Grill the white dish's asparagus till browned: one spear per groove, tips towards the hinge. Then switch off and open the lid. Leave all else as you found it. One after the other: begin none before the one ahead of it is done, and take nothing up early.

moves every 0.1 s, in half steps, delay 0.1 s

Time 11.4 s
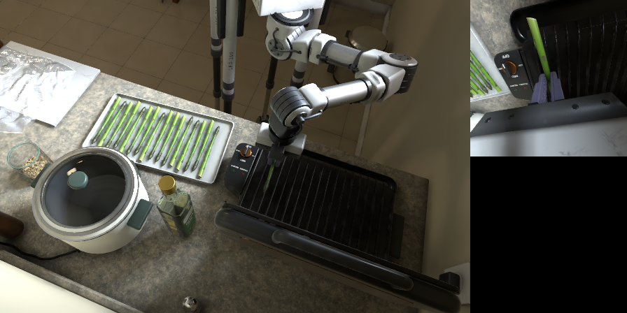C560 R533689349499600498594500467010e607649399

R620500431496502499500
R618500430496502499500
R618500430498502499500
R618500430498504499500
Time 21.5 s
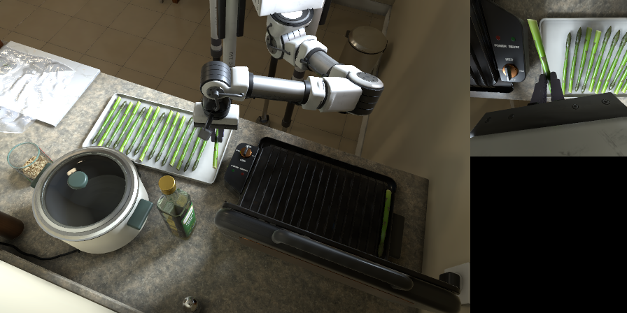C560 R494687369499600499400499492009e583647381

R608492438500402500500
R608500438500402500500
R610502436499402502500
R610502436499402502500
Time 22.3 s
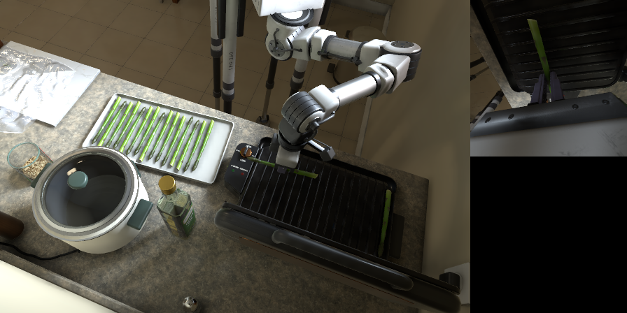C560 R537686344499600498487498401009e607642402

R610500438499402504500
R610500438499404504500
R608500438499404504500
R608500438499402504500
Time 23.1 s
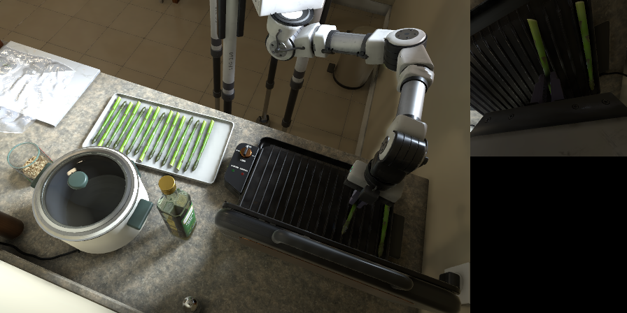C560 R581687318497600496590500457009e610641407

R567520461500484500500
R535516479
hold
hold
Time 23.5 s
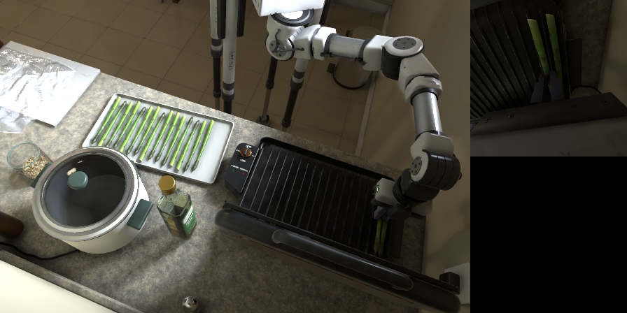C560 R590690313497600496593501464009e609643404

hold
hold
R500502500
R501506502
R501510502
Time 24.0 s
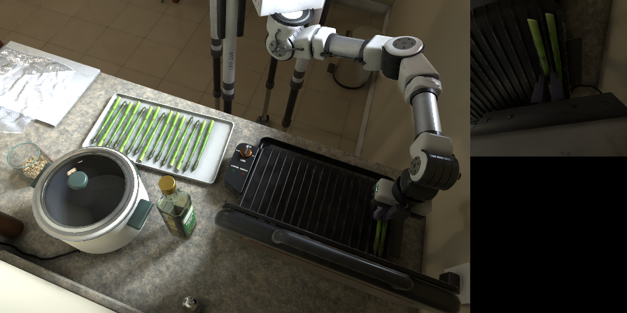C560 R590690313498600495593500463009e610643404

R501512502
R499512502
R499512502
R500512500
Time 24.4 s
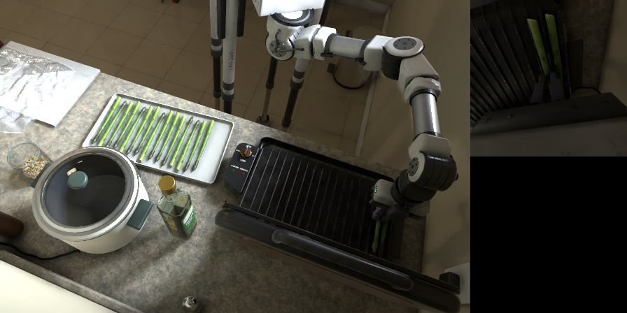C560 R590692314498600495593500463009e610644405

R500512500
R500510500500500500504
hold
hold
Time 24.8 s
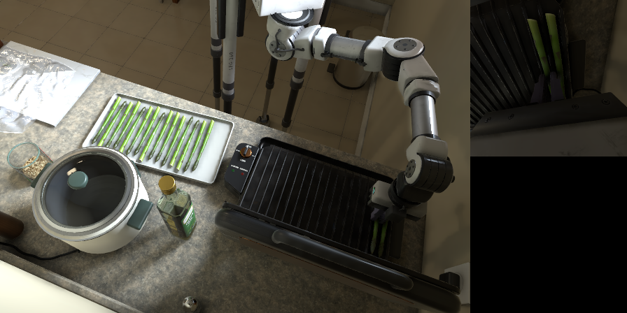C560 R590695314498600495593500463009e611645405

hold
hold
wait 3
R488478507
R470460518
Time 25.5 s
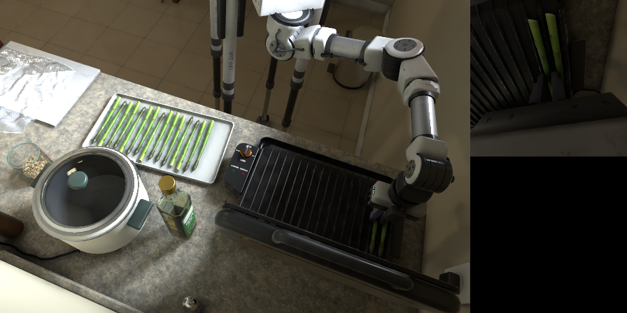C560 R590694314498600495593500463013e611645405

R433462537
R403484555e510490517
R383498566502498501500e511500514
R380500569502496501503e504496507
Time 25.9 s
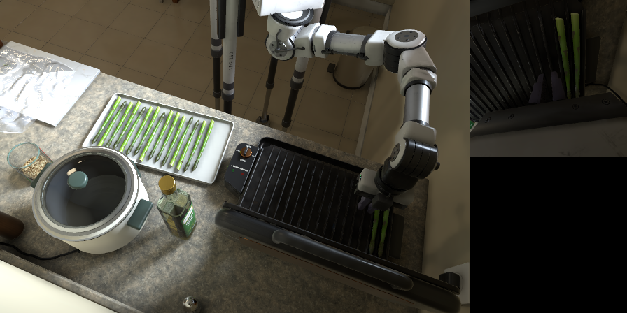C560 R575688322498600495593500463013e612641408

R380500569e497496497
R377500571504498501500e492510483
R378502569504498501500e484506477
R378502569e474492474
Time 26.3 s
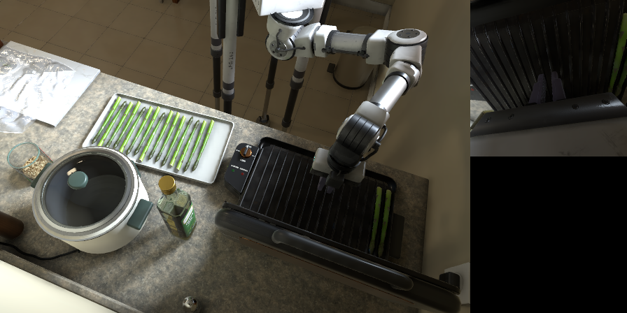C560 R552688336498600496594500466016e610642406

R378500569502498501500e468490468
R379500571504498501500e463508454
R380502569504496501500e456506452
R380502567e444490455
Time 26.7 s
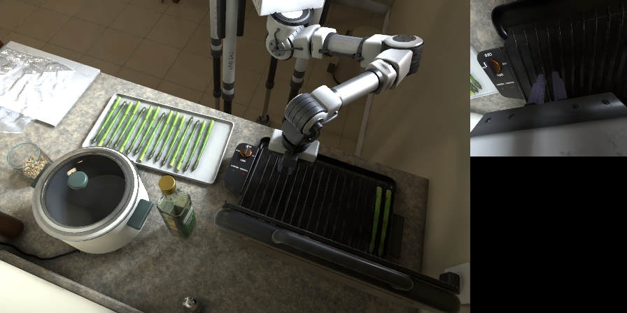C560 R528688350499600498594500467016e603641399

R380500569502498499500e433500443
R380504569502498499500e428506440
R381518565502498501500e422502444
R385532565502498501500e419502449
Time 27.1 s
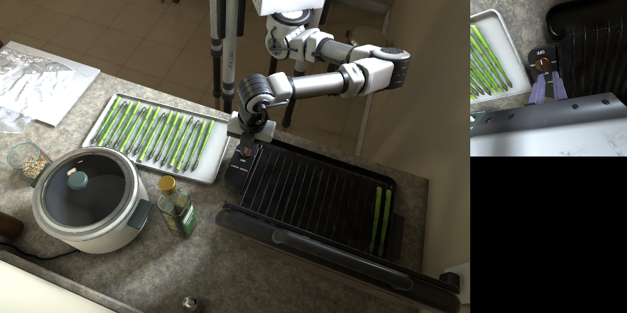C560 R504689364500600499595500469016e589640388

R394552563502498501500e417536441
R405568556502498501500e421546444
R426570541
R445554530
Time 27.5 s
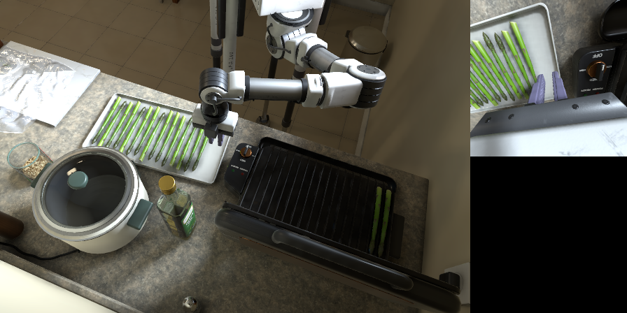C560 R484700376500600500595500470016e573646377

R470530516
hold
R500502500
hold
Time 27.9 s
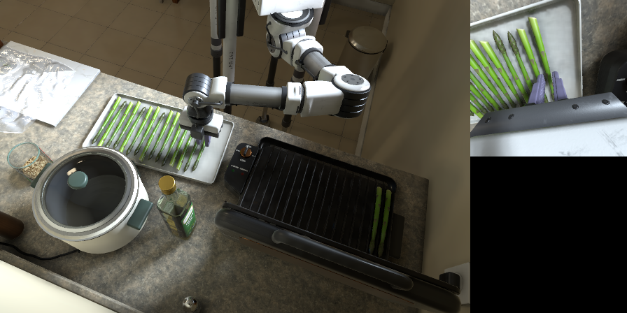C560 R478705379500600500595500470016e570647376

hold
R500502500
R501504502
R501508504
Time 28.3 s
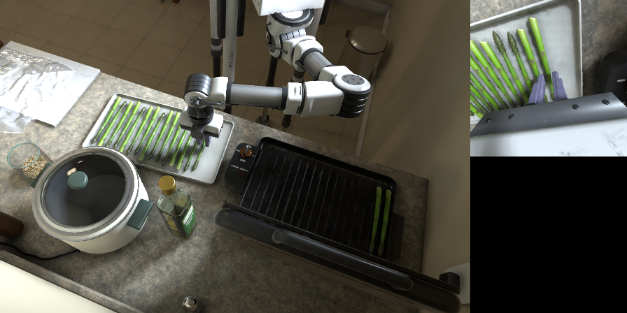C560 R479706379500600500595500470016e570647376

R503510505
R501510502
R501510502
R500510500
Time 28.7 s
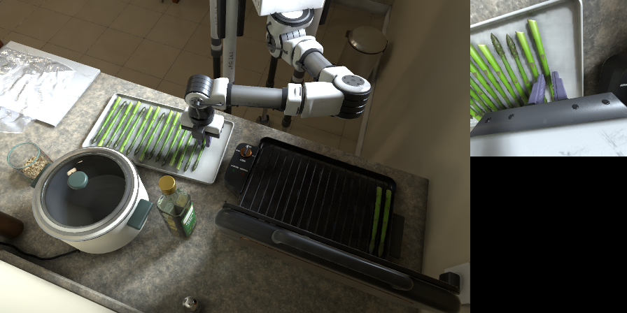C560 R479708380500600500595500470016e570648376

R502510501
R502510499
R502510501
R500510500
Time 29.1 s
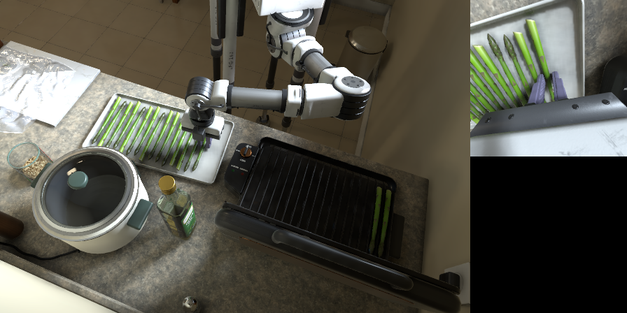C560 R479710380500600500595500470016e570649376

hold
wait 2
R500498500500500500497
hold
hold
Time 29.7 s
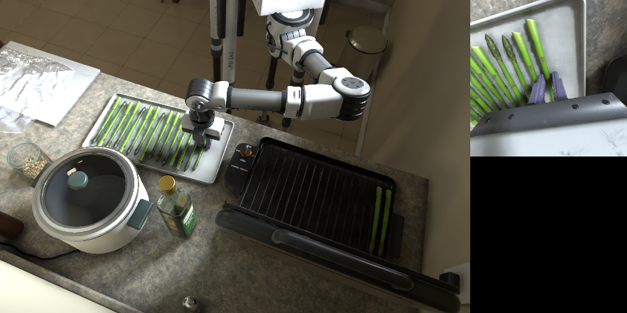C560 R479710380500600500595500470016e570649375

hold
R500502500500500500497
hold
R500500500500500500497
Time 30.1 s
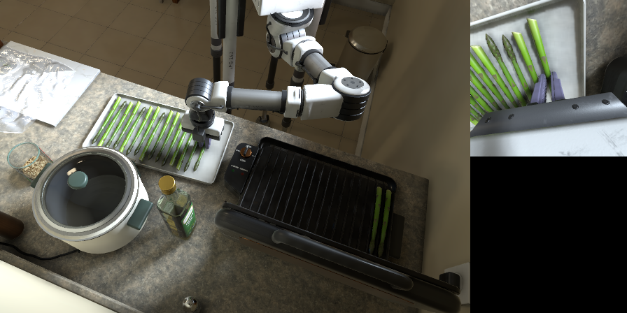C560 R479710380500600500595500470011e570649375

hold
hold
hold
R508470494
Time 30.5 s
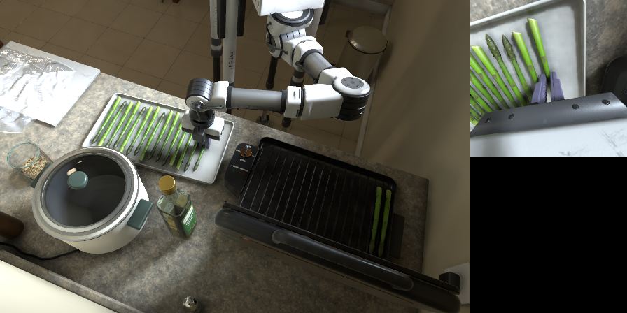C560 R479710380500600500595500470009e570649375

R522438488
R550412471
R578412454
R603426438500502500500e588496542
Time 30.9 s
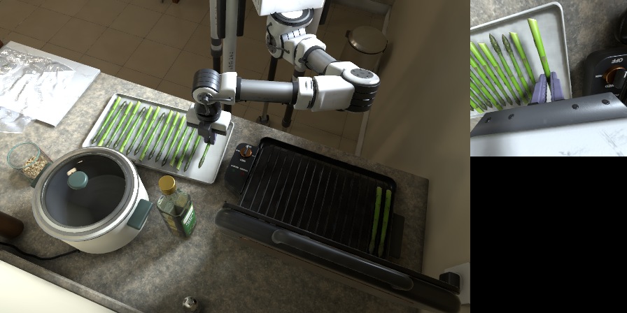C560 R488696375500600500595500470009e579644380

R616448432e590512543
R621472427498504499500
R624490424
R626500424498504501500
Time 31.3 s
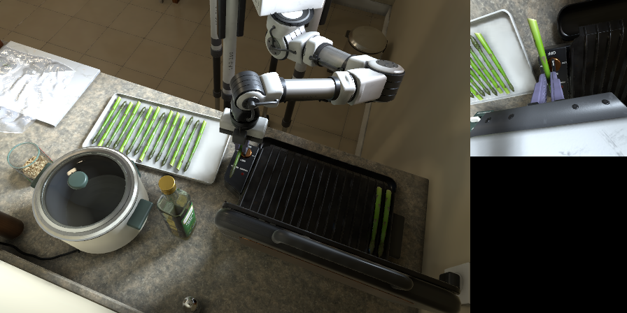C560 R515689358499600499595501468009e596647390

R629502423
R627502422498502499500e557498554
R626502424496502499500e546490551
R626502424496504499500
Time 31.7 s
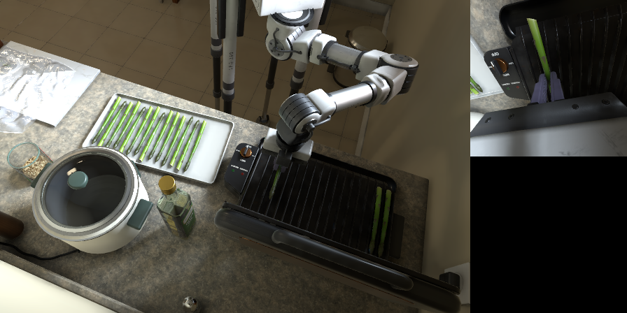C560 R537689344498600498594501467009e608649400

R626502424
R627504422498502499500
R624502424496502499500
R624502426496504499500
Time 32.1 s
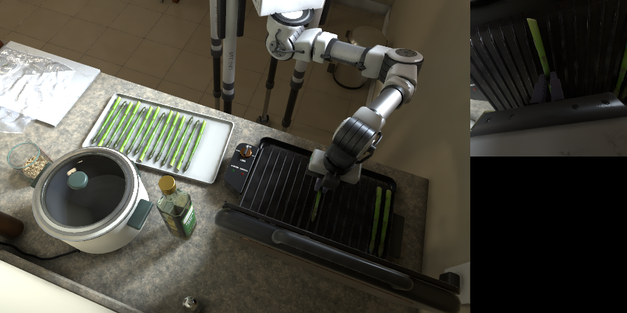C560 R565689327498600496593501464009e613652404

R621502427
R604502436
R577500451
R541500472
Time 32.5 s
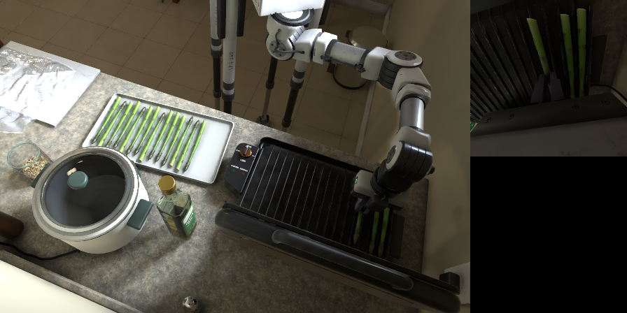C560 R583690316498600496593501464009e612654402

R514500487
hold
R498500499
hold
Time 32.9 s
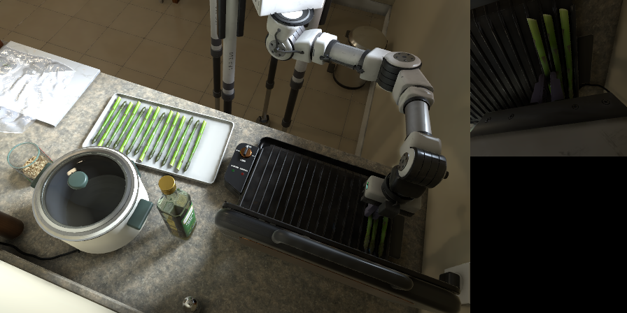C560 R584690315498600496593500463009e612654402

R500502500
R500506500
R501510502
R501512502
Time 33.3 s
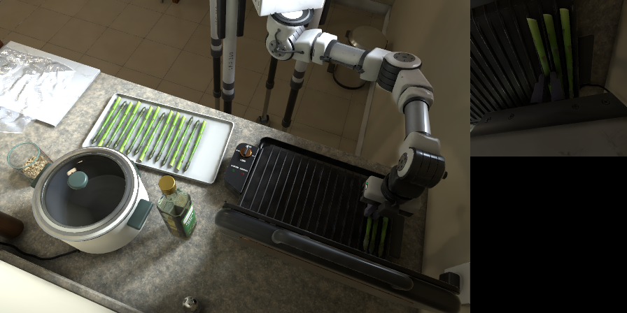C560 R584691315498600496593500463009e612654402

R501512502
R500512500
R500512500
R500512500
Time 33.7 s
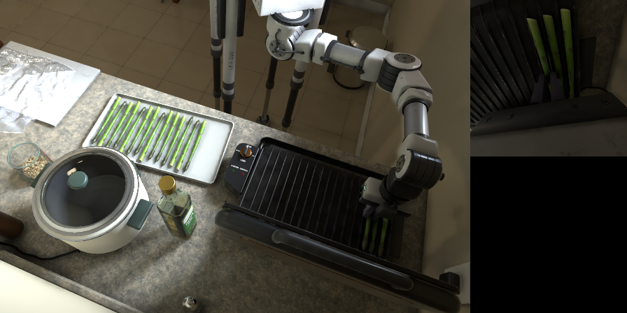C560 R585694315498600496593500463009e613655402

R500508500500500500504
R500504500
hold
hold
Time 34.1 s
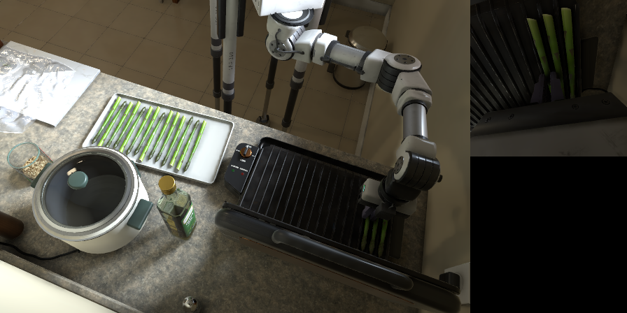C560 R585695315498600496593500463011e613656403

hold
hold
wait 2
R488478507
R470460516
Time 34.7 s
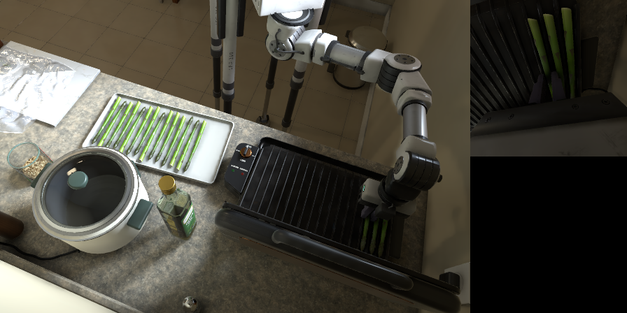C560 R585695315498600496593500463013e613655403

R434462535
R401482553
R382496564502498501500
R379498567502498501503
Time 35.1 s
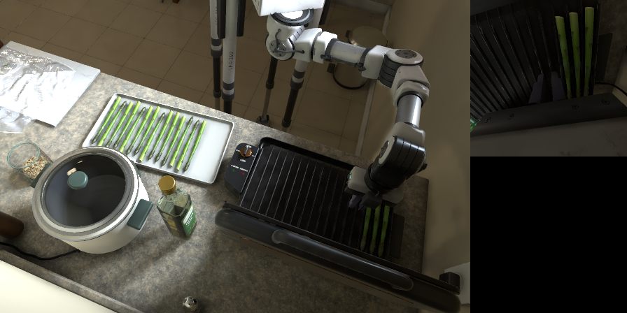C560 R570689323498600495593500463013e613652404

R379500567502498501500
R379502567502498501500
R379502565504496501500e472490473
R379500565e466488467
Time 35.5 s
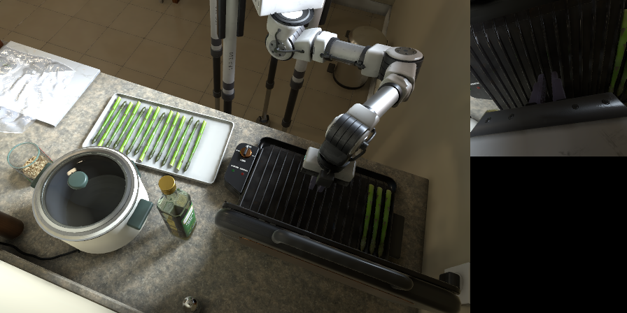C560 R546688337499600496594500465016e609649401

R377500566502498501500e457484462
R379500567502498501500
R379500567502496501500
R379500565502496501500
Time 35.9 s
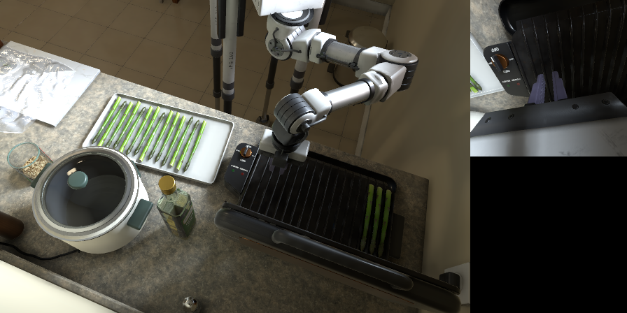C560 R522688350499600497594500467016e600645394

R379502567
R381510565504498501500
R384524564
R387538561502498501500e410502453
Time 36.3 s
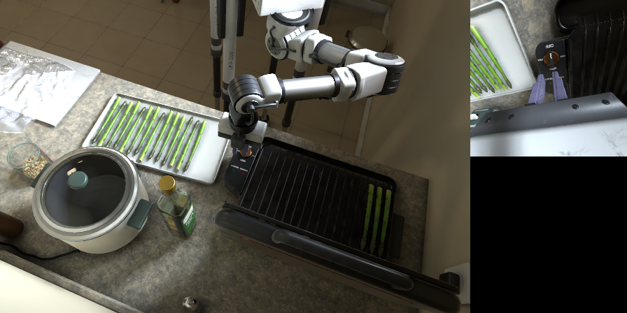C560 R499690364499600499595500469016e585640385

R392554558502498499500e406536444
R401566555502498501500e411548447
R419562543e425536464
R441546533e443518479
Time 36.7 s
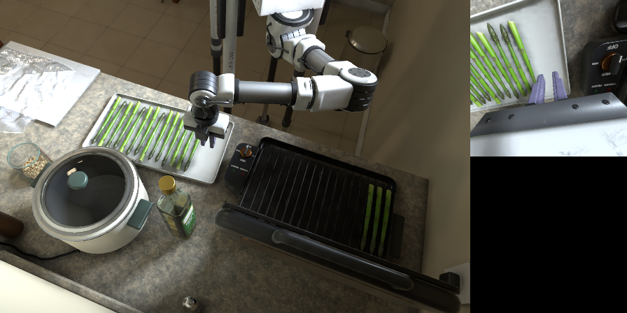C560 R478701375500600500595500470016e567647375

R468526518
hold
hold
hold
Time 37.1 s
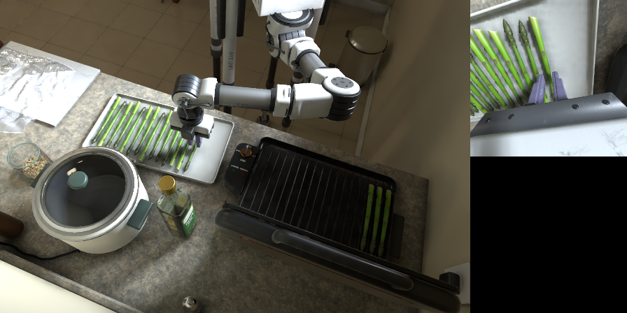C560 R472706379500600500595500470016e563648374

hold
R499502502
R499506504
R499510504
R501510504
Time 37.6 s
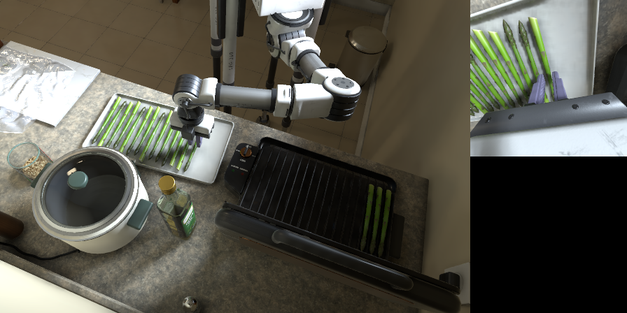C560 R472706379499600500595501470016e563648374

R501512504
R501512504
R499512502
R500512500
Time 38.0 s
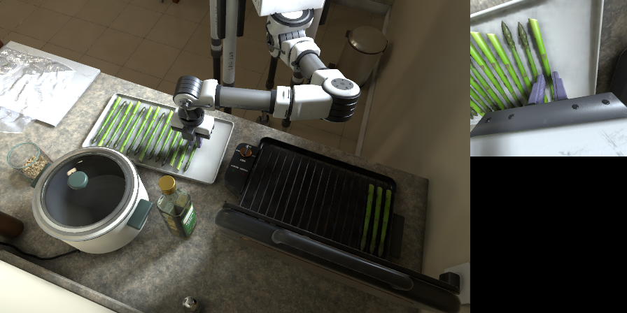C560 R472708380499600500595501470016e563649374

R500512500
hold
hold
R501500498500500500497
